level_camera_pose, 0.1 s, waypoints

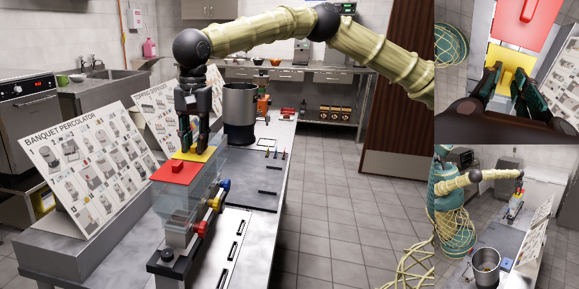R -56 283 697, 0 100 0, -96 0 29, 28. Base. Camera 614, 0 38 93, 100 0 0
R486571424500600500404500529028 B500500500

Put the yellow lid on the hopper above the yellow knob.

R486571424500600500405500530030
